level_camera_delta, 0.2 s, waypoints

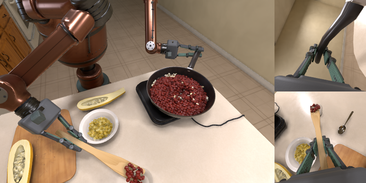R -213 500 199, 57 79 -24, -38 0 -92, 18. L 341 477 708, 98 -1 -21, 2 100 2, 25. Camera 1548, -1 75 66, 100 1 0

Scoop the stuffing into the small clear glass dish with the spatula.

R498504497500502500482 L500500500499500501476
